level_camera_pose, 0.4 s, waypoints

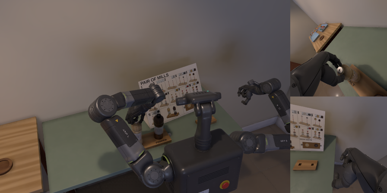R 536 988 1174, -39 92 -3, -6 0 100, 29, tips 16 17 107, 16 77 107, 6 43 74, -10 40 66, -21 40 59. L -67 972 992, 0 100 0, 100 0 0, 29, tips 15 -24 124, 23 -68 125, 6 -69 125, -10 -40 66, -21 -39 59. Base. Camera 1164, -1 63 78, 100 2 0
R634747544461592497494500600029t500500500i500500500m500500500r500500500l500500500 L483743498500600500600500500029t500500500i500500500m500500500r500500500l500500500 B500500500

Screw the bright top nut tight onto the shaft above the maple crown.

Rm500500499 L483743498500600500600500500028t500498500m500501500l499500499 B499500500
